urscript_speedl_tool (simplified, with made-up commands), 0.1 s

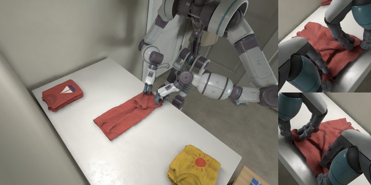R 118 819 786, -3 100 -6, -42 -7 -90, 19, tips 21 38 154, 30 76 155, 6 77 155. L 199 819 690, -8 100 -2, 93 8 35, 17, tips 21 -39 154, 30 -76 155, 6 -77 155. Base. Camera 841, 4 73 68, 100 -5 0

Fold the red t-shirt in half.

right: speedl(in_tool([0.000, 0.006, 0.001, 0.00, 0.00, 0.00]), a=5)
right: rq_move(238)
right: set_thumb([0.000, 0.017, 0.001])
right: set_index([0.000, -0.020, 0.000])
right: set_middle([0.000, -0.019, 0.001])
left: speedl(in_tool([0.000, -0.007, 0.005, 0.00, 0.00, 0.00]), a=5)
left: rq_move(241)
left: set_thumb([0.000, -0.011, 0.000])
left: set_index([0.000, 0.020, 0.000])
left: set_middle([0.000, 0.020, 0.000])
set_base([0.000, 0.000, 0.00])
